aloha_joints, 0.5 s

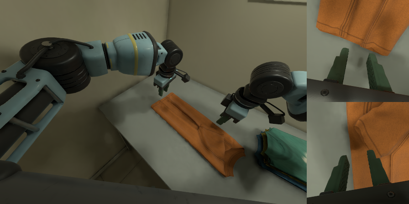R joints 123 57 -91 120 88 -87 8, 464 -253 891, 9 3 -100, -81 59 -5, 31. L joints 129 3 -103 65 95 -81 -64, 606 -4 889, 13 4 -99, -81 58 -8, 31. Torso joints 356. Base. Head 6 49. Camera 209 7 1254, 66 7 -75, 10 -99 0
[2.250, 0.050, -1.790, 1.143, 1.655, -1.416, -1.109, 0.28, 2.144, 1.002, -1.582, 2.091, 1.534, -1.514, 0.144, 0.28, 0.356, 0.000, 0.000, 0.000, 0.100, 0.851]

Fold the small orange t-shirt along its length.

[2.255, 0.111, -1.795, 1.215, 1.682, -1.377, -0.778, 0.30, 2.134, 0.800, -1.579, 1.887, 1.552, -1.510, -0.187, 0.30, 0.355, 0.000, 0.000, 0.000, 0.101, 0.851]
